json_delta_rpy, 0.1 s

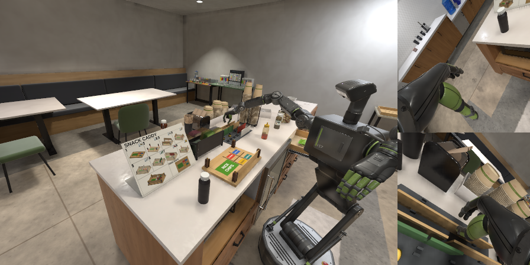R 290 -827 300, 6 -9 -99, 51 -85 11, 21, tips 15 29 124, 24 65 126, 6 65 125, -10 40 66, -22 39 59. L 419 287 503, 0 1 -100, -100 1 0, 96, tips 15 12 123, 21 -106 124, 4 -106 125, -13 -107 122, -28 -104 102. Base. Camera 1055 518 888, -30 -85 -43, -95 32 4

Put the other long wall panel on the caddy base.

{"right": {"position": {"x": -0.2, "y": -0.2, "z": -9.4}}}
